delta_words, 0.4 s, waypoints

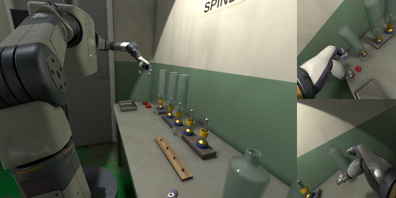R 116 302 211, 74 6 67, 63 -40 -66, 96, tips 15 -13 123, 21 104 125, 4 106 126, -13 107 121, -27 101 104. L -25 133 1096, 0 100 0, -99 0 -14, 44, tips 16 -17 124, 24 -76 125, 6 -77 125, -10 -40 66, -21 -39 59. Base. Camera 1166, 1 30 95, 100 -4 0

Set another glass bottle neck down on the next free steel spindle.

R right 12 down 9 near 40 tipaway 12 tipleft 9t500500500i500501500l499503499 L down 1 tipaway 0t500500500i500500500m500500500r500500500l500500500
